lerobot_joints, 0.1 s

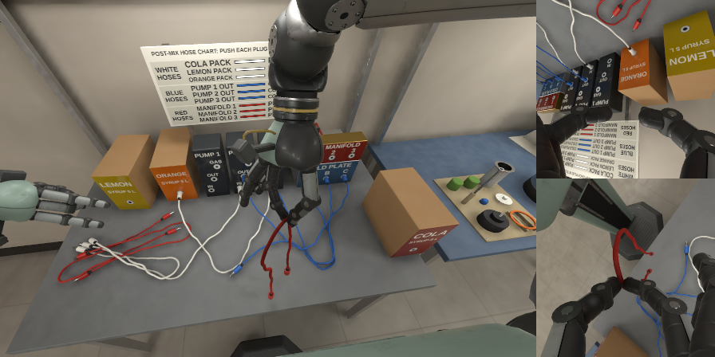R joints 131 29 -101 119 -70 59 150, 321 -62 441, -41 9 -91, 73 63 -26, 0, tips 0 -13 146, 23 77 145, 0 4 146, -23 88 141. L joints 78 100 -72 124 -51 11 -5, 492 390 333, 55 -39 -74, 57 82 0, 25, tips 0 22 129, 23 -101 130, 0 -21 130, -23 -101 131. Torso joints 815. Base. Camera 132 -8 740, 66 -9 -74, -13 -99 0
{"right_j1.pos": 131.1, "right_j2.pos": 28.9, "right_j3.pos": -100.8, "right_j4.pos": 119.3, "right_j5.pos": -70.0, "right_j6.pos": 59.4, "right_j7.pos": 150.0, "right_grip.pos": 0, "right_thumb_x.pos": 0.0, "right_thumb_y.pos": -13.2, "right_thumb_z.pos": 146.3, "right_index_x.pos": 23.0, "right_index_y.pos": 77.2, "right_index_z.pos": 144.9, "right_middle_x.pos": 0.0, "right_middle_y.pos": 4.4, "right_middle_z.pos": 145.7, "right_ring_x.pos": -23.0, "right_ring_y.pos": 88.0, "right_ring_z.pos": 140.7, "left_j1.pos": 77.9, "left_j2.pos": 99.7, "left_j3.pos": -72.5, "left_j4.pos": 123.6, "left_j5.pos": -51.4, "left_j6.pos": 11.0, "left_j7.pos": -4.9, "left_grip.pos": 20, "left_thumb_x.pos": 0.0, "left_thumb_y.pos": 22.1, "left_thumb_z.pos": 128.7, "left_index_x.pos": 23.0, "left_index_y.pos": -101.2, "left_index_z.pos": 130.5, "left_middle_x.pos": 0.0, "left_middle_y.pos": -20.8, "left_middle_z.pos": 130.3, "left_ring_x.pos": -23.0, "left_ring_y.pos": -101.0, "left_ring_z.pos": 130.7, "t1.pos": 814.9, "forward.pos": 0.0, "left.pos": 0.0, "turn_left.pos": 0.0}

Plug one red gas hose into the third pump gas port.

{"right_j1.pos": 131.1, "right_j2.pos": 29.0, "right_j3.pos": -100.8, "right_j4.pos": 119.4, "right_j5.pos": -70.0, "right_j6.pos": 59.4, "right_j7.pos": 150.0, "right_grip.pos": 0, "right_thumb_x.pos": 0.0, "right_thumb_y.pos": 25.6, "right_thumb_z.pos": 120.4, "right_index_x.pos": 23.0, "right_index_y.pos": 77.3, "right_index_z.pos": 144.9, "right_middle_x.pos": 0.0, "right_middle_y.pos": -41.3, "right_middle_z.pos": 105.8, "right_ring_x.pos": -23.0, "right_ring_y.pos": 87.8, "right_ring_z.pos": 140.5, "left_j1.pos": 77.9, "left_j2.pos": 99.7, "left_j3.pos": -72.5, "left_j4.pos": 123.6, "left_j5.pos": -51.4, "left_j6.pos": 11.0, "left_j7.pos": -4.9, "left_grip.pos": 20, "left_thumb_x.pos": 0.0, "left_thumb_y.pos": 22.0, "left_thumb_z.pos": 128.7, "left_index_x.pos": 23.0, "left_index_y.pos": -102.4, "left_index_z.pos": 129.4, "left_middle_x.pos": 0.0, "left_middle_y.pos": -21.2, "left_middle_z.pos": 130.5, "left_ring_x.pos": -23.0, "left_ring_y.pos": -103.6, "left_ring_z.pos": 128.2, "t1.pos": 814.9, "forward.pos": 0.0, "left.pos": -0.1, "turn_left.pos": 0.0}
